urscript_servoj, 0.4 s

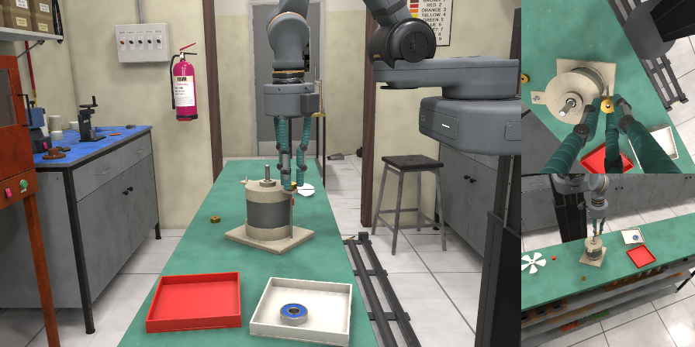R joints 3 -15 22 143 -4 17 -92, 444 44 1003, -1 0 -100, -98 -17 1, 24. Torso joints 885. Base. Camera 458 897 1232, 5 -97 -24, -100 -5 -3
servoj([0.0488, -0.2704, 0.3905, 2.4944, -0.0695, 0.3027, -1.6062])
rq_move(208)
set_torso([0.885])
set_base([0.000, 0.000, 0.0000])

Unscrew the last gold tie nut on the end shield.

servoj([0.1628, -0.4560, 0.3998, 2.4703, -0.0859, 0.3194, -2.2947])
rq_move(188)
set_base([0.000, 0.000, -0.0001])
